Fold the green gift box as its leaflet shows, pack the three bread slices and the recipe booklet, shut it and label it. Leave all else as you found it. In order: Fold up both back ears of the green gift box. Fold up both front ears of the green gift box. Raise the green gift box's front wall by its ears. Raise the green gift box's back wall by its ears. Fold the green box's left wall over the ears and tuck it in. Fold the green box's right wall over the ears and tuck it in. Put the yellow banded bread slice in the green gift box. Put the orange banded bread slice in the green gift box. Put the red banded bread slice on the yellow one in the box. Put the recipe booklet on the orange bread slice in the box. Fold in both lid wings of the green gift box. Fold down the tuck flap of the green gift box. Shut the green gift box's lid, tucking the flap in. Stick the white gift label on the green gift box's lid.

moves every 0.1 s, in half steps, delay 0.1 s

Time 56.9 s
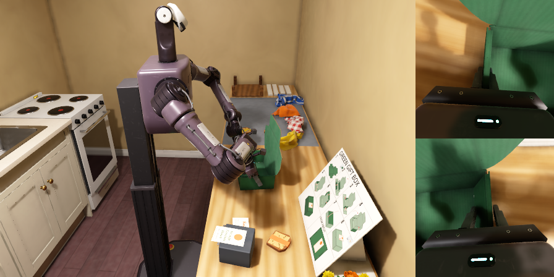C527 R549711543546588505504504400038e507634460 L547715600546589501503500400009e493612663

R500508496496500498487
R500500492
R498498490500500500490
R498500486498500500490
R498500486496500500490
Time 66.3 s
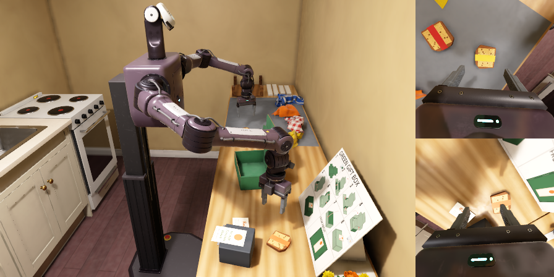C527 R549690473500600499571500430069e484598450 L548689699500600500402500478092e481591686

hold
hold
R504502462500494500509 L496496498
R508504428500488498519
R512508414502486498500
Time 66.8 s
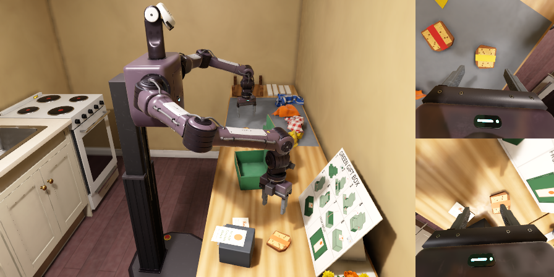C527 R551690470499600499572500431069e484598450 L549690699500600500402500478092e481591686

R512514416502486500522
R510534436500490500500
R508554458500492498500
R502564480
R496562494
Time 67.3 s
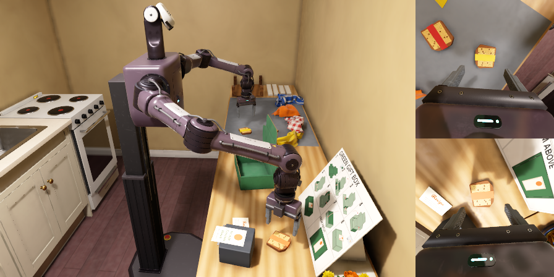C527 R554698451500600501580500439091e485600452 L549689699500600500402500478092e481591686

R496538502
R496510500
hold
hold
hold
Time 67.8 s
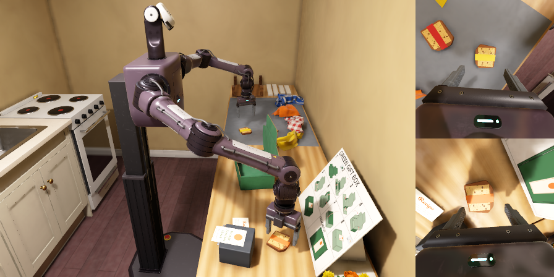C527 R554707450500600500580500440091e487605455 L549689699500600500402500478092e481591686

hold
R498498500
R498498502
hold
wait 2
L496530498
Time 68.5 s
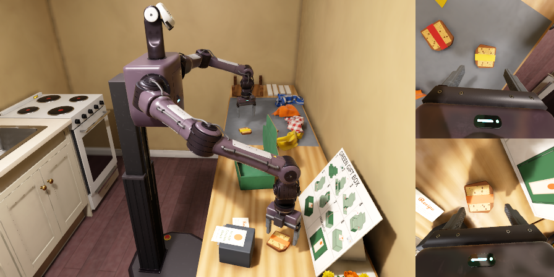C527 R554707451500600500580500440091e487605455 L549690699500600500402500478092e481591686

L496564498
L498576500
L498570500
L496542498
hold
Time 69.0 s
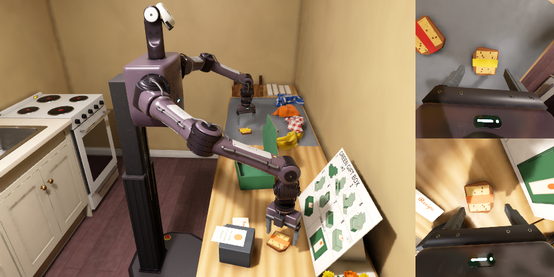C527 R554707451500600500580500440091e487605455 L549705699499600500402499478092e486597683

hold
hold
hold
hold
L500498500
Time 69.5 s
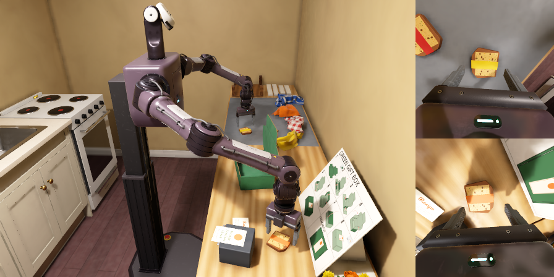C527 R554707450500600500580500440091e487605455 L548707699500600500402500478092e486598683

L498496500
hold
hold
hold
hold
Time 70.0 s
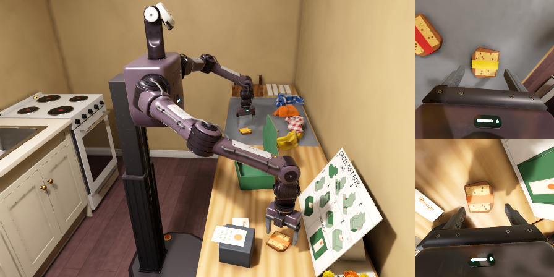C527 R554707451500600500580500440091e487605455 L548706699500600500402500478092e486597683

R496514514500504500500 L500524498
R496528526500506500500 L500546498
R496534520 L498546498
R496532508 L498534498
R496528500 L496516498
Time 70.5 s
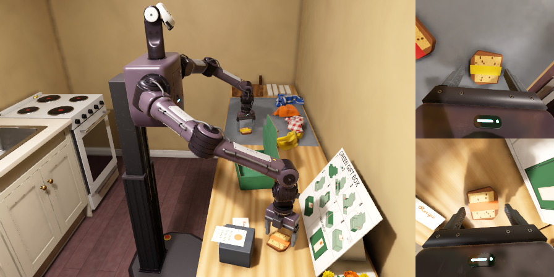C527 R554713454500600500578500438091e488608457 L549715699499600500402499478092e490602680

R494522498 L496502498
R494512498
hold
hold
R498498500500500500497 L498498498500500498497
hold
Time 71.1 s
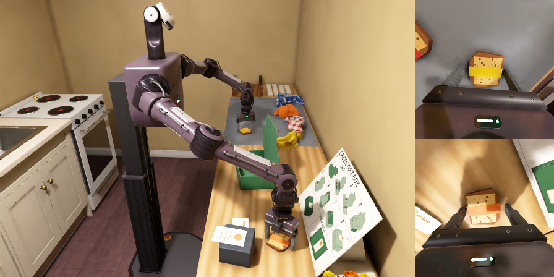C527 R554717454500600500578500438091e489610460 L549717699500600500402500478092e490603679

hold
hold
R496498500500500500497
L496496498500500500497
R496498500500500500497
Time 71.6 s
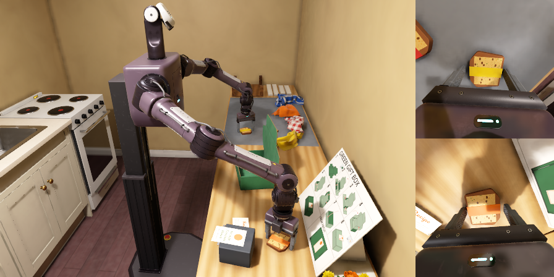C527 R554717454500600500578500438086e489610460 L549717699500600500402500478089e490603680

L498498498500500500497
R496498498500500500497
L498498498500500500497
R498498500500500500497
L496496498500500500497
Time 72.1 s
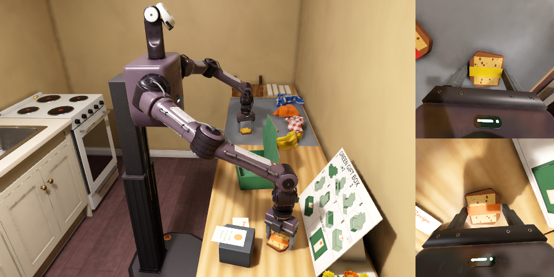C527 R554717454500600500578500438080e489610460 L549717699500600500402500478080e490603679

R496498500500500500497
L498498498500500500497
R496500498500500498497 L498498498
L496498498502500500497
R496500500500500500497
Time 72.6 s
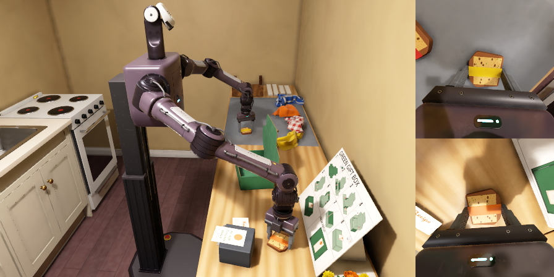C527 R554717454500600500578500438072e489610460 L549717699500600500402500478074e490603679

L498496498500500500497
hold
hold
R496498498502500500497
hold
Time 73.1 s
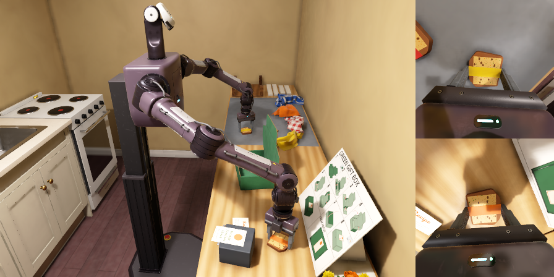C527 R554717454500600500578500438071e489610460 L549717699500600500402500478071e490603679

hold
R496500500
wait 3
L496498498
hold
R494500500 L496496498
hold
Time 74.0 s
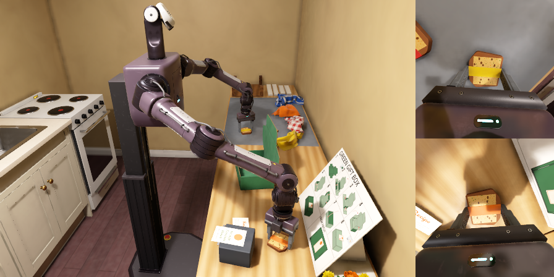C527 R554717454500600500578500438070e489610460 L549717699500600500402500478071e490603679

hold
R496500500
L498472498
L498428498
L494400492
L492394480
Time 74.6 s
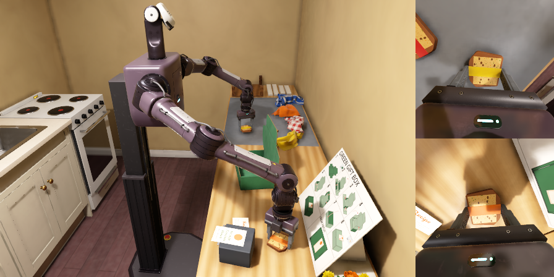C527 R554717454500600500578500438070e489610460 L549710699500600500402500478071e487599682

L486414456500502500500
L480448426500504500500
L474476404500504500500
L472490396500504500500
L472496394500506500500
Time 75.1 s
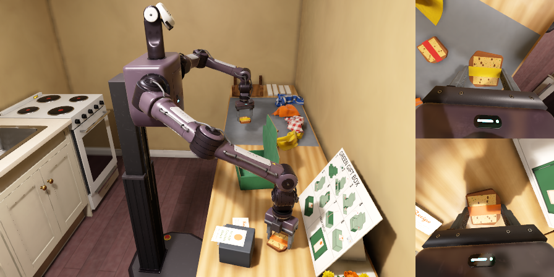C527 R554717455500600500578500438070e489611460 L545691684500600501402501481071e477591688

L470498394498506502500e514498496
L472498394498504502500
L474496394500504500500
L470498394500506500500
L470496396
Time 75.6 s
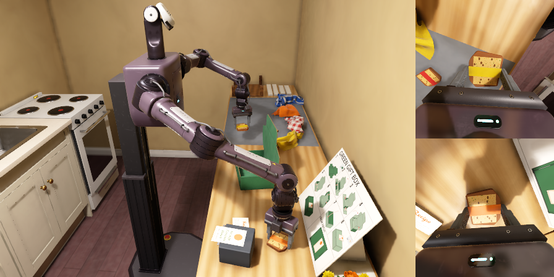C527 R554717455500600500578500438070e489611460 L537691655500600501401500485071e478591688

L474498394498504500500
L480498394500506500500e558514468
L488498394500506500500e568514458
L498498394498504500500e572516450
R496500500 L506500394498504502500
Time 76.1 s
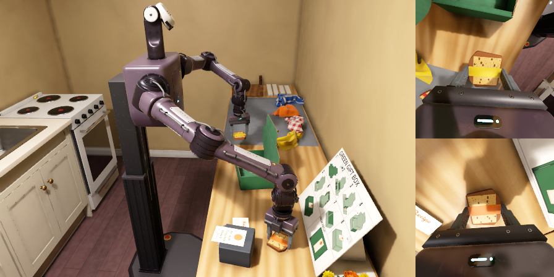C527 R554717454500600500578500438070e489610460 L532690626501600501401501490071e490595681

L516500394500506502500e580514428
L526500396500506500500e580502416
L532502398e576494408
L534502400500504500500e568490404
L536500402500506500500e556498402
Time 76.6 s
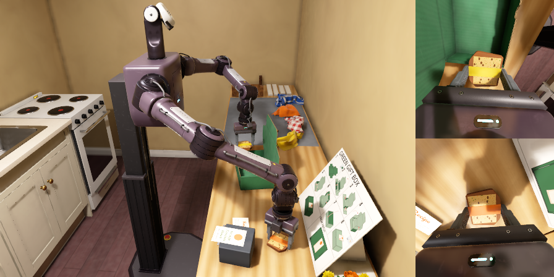C527 R554717454500600500578500438070e489610460 L537691597500600500400500494071e511596661

L528500424e536502426
L510500466498502498500
L500498496
hold
hold
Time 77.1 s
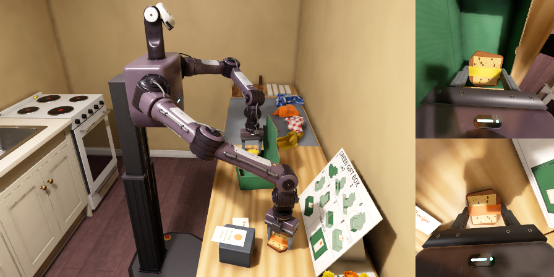C527 R554717454500600501578500438070e489610459 L543691581500600500400500497071e519596646

hold
L498500502
L500502504
hold
hold
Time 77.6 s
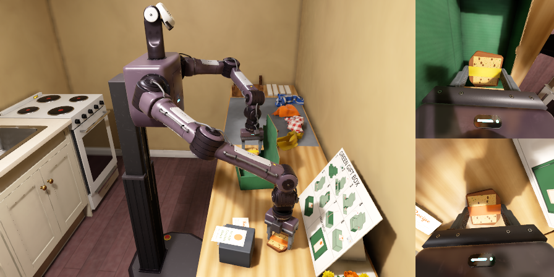C527 R554717454500600501578500438070e489610460 L543692582500600500400500497071e519596646

hold
L490528506500502500500
L486556512
L490570510500502500500
L496568504
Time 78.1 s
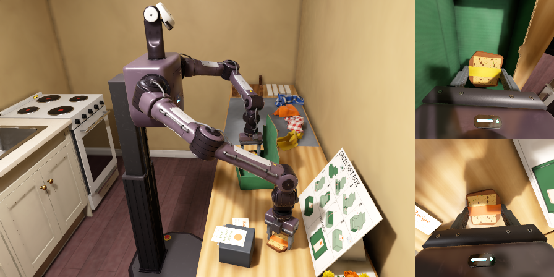C527 R554717454500600501578500438070e489610460 L542700583500600500400500498071e518599647

L498562500
L498552502
L496540502
L498526502500500498512
L498514502
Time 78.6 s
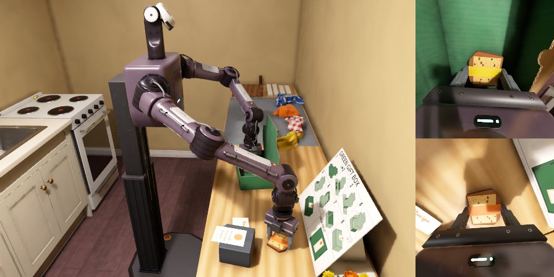C527 R554717454500600501578500438070e489610459 L541715583500600500400500499071e517607643

L498502500500500500500
L498500500
hold
hold
hold
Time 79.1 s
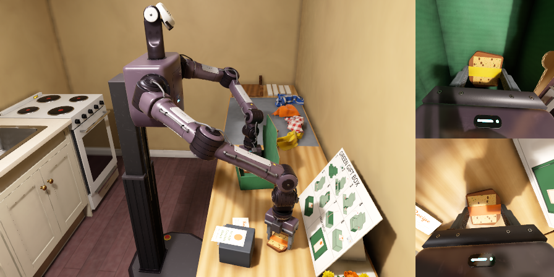C527 R554717454500600501578500438070e489610460 L542716584500600500400500499072e517608643

hold
hold
hold
R496454502 L498452502e506472508
R496408504 L498406502
R494388510e482440462 L494390508500496498500
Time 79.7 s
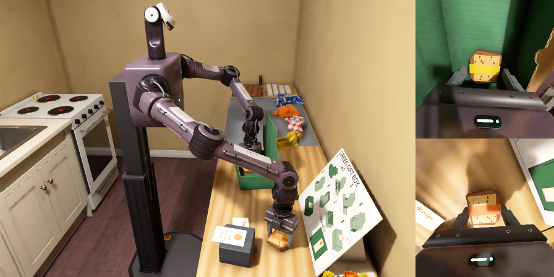C527 R554711454500600500578500438070e488609457 L542709583500600500400500499083e518606644

R486398526500496500500 L486400520500490498500
R474428556500488500500 L478434542498478498500
R466462584500484500500 L470470562498468496500
R462484600500482502500 L468490570496464494500
R460494602500480502500 L470496570496464494503
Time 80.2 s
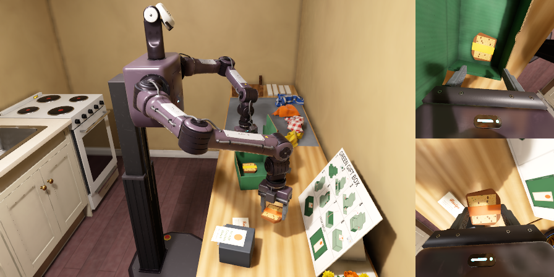C527 R548692468500600500584500445070e481598448 L537691593504600499402504480083e513597657

R458498602500480500500 L474498570498464494500
R458496598500482500500 L480498566498464494500e452490554
R458496598500482500500e524496520 L492498564498464494500e454486550
R460498600502480500500e532492526 L504498564498464494500
R466498602502480500500e540488534 L512498564496466494500
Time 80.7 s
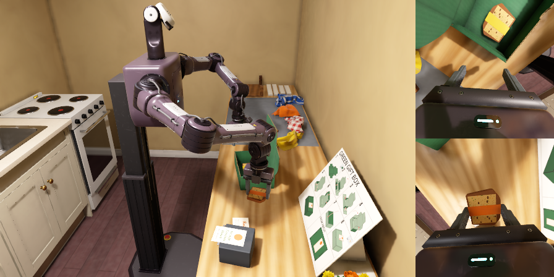C527 R537691496500600500592500461070e483599450 L533691612510599499415508447086e499595675

R470498602500480500500e548484544 L520498562496466494500
R480496604500480500500 L528498562498464492500
R492498604500480500500e556500570 L534498560498464492500
R504500604500480500500e556500580 L540498560498464494500
R514500602502480500500e552504588 L544500560498464494503
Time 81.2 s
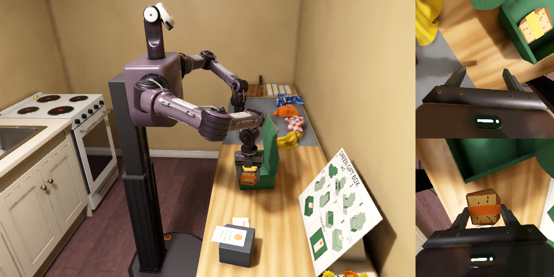C527 R533691525500600500598500480070e496596463 L540690629517599500439511422086e488593683

R522502602502480500500 L546498558498464492500
R528502600500480500500 L544498558498464492500
R530500600500482500500 L542498556498464494500
R528500592502484500500 L542498558496464494500
R516500554502490498500 L544496558496464492500
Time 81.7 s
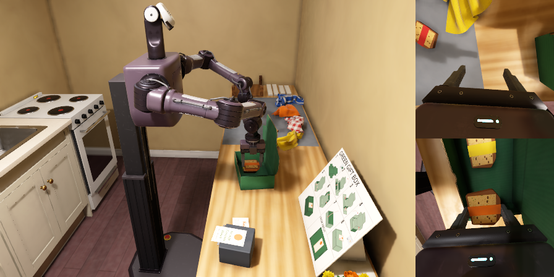C527 R540692553499600500600501498070e508598489 L553691646521598505470511405089e485592685

R502498516500496498500 L544496558498464492500
L542496554500464492500
L542496554498464494500
L542498558498464494500
L544498560498464492503e524502486
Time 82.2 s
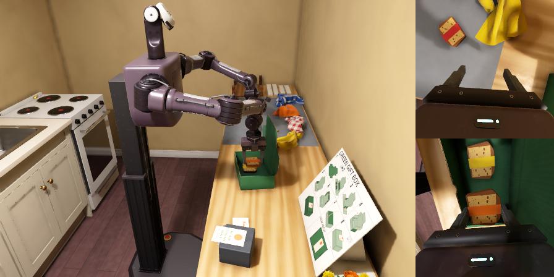C527 R542692558500600500600500501070e509598496 L566691662525596510505509401089e486593684

L544498560498464492500e526504484
L544496558498464492500e528506482
L540498558498464494500
L542496558498466494500
L542496558498466492500
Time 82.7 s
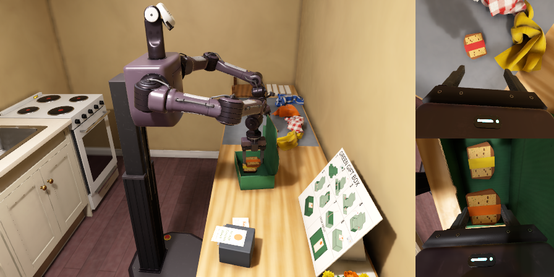C527 R542692558500600500600500501070e509598496 L579691679526595516539505408092e492594680

L540502558498464492500
L538518554498466494500
L532538546498472494500
L518560526500484496500
L504570508502494498500
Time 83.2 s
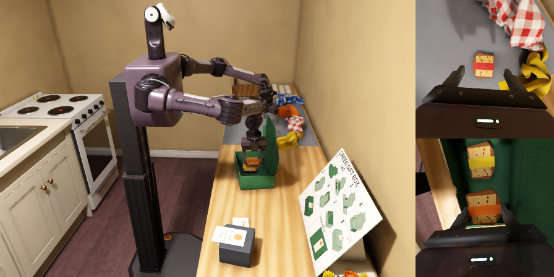C527 R542692558500600500600500501070e509598496 L590697694526594522565500424092e502600670

L496546498
hold
hold
R496498498
hold
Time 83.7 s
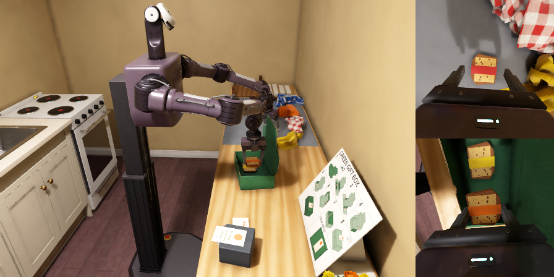C527 R542692558500600500600500501070e509598496 L590706695526594523566500424092e506607664

hold
L494496494
R500498496 L492494492
hold
hold
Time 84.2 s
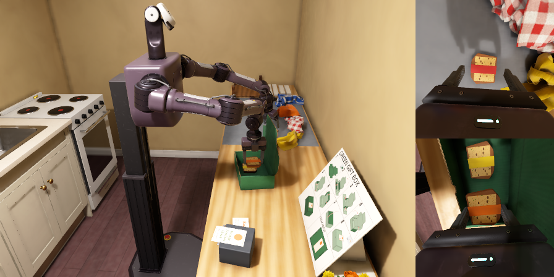C527 R542692557500600500600500501070e509598496 L590706694526594523565500424092e506606664

hold
R498504496 L496502496
R500528490500496500500 L492522496
R504554484500494500500 L488542494
R504566488500496500500 L490542496
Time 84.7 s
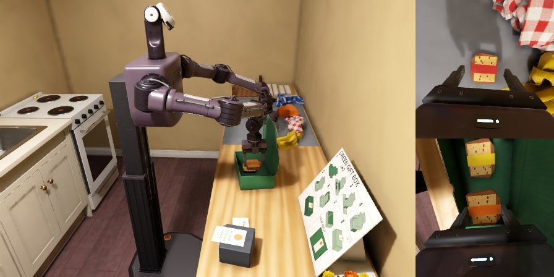C527 R543696556500600500600500503070e509599496 L589709694526594523566501424092e506608663

R500568494e496528526 L494532496
R496562498 L494514496
R496552500 L492500496
R496538498
R496526498
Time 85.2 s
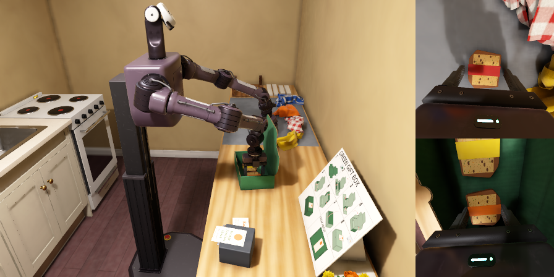C527 R543713555500600500600500504070e508608500 L589716694526594523565501424092e508614656

R498512498
R498502498
hold
R498498498500500500513 L494494496500500500497
hold
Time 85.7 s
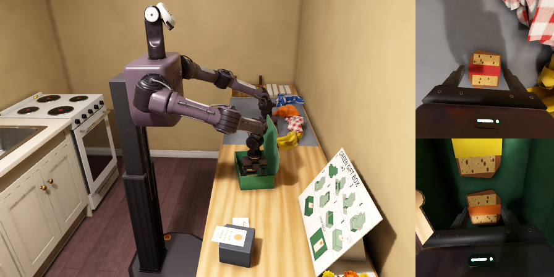C527 R543716555500600500600500504070e507610502 L589716694526594523565501424092e508614656

hold
R496498498
hold
L492496496500500498497
hold
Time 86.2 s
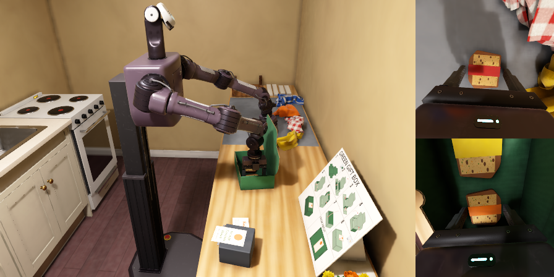C527 R543716555500600500600500504083e507610502 L590716694526594523565500424086e509614655

L490494496500500500497
L492494496
L494494496500500500497
hold
L492494496500500500497
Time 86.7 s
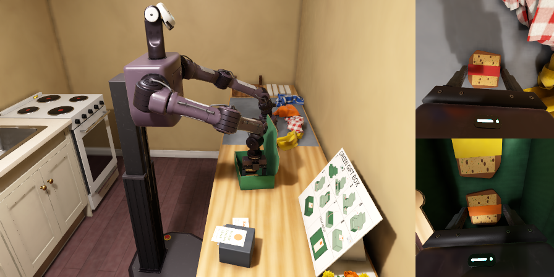C527 R543716555500600500600500504083e507610502 L590716694526594522565500424080e509614656

hold
L492494496500500500497
hold
L492496496500500500497
hold
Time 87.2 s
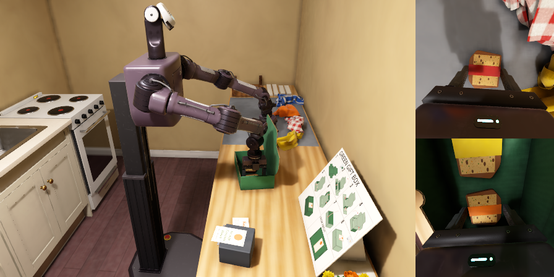C527 R543716555500600500600500504083e507610502 L590716694526594522565500424072e509614655

L492496496500500498497
hold
hold
hold
hold
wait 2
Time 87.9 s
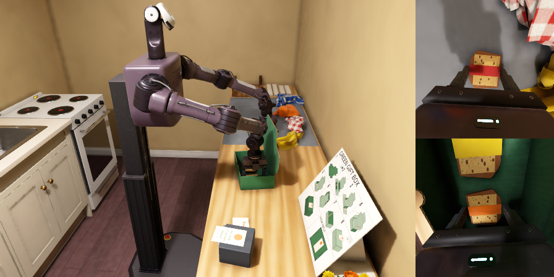C527 R543716555500600500600500504083e507610502 L590716694526594522565500424071e509614656

hold
R496496500
hold
R498498498
hold
R496492498 L490488496
R496454498 L490452496
R498412496 L494408496500500500500
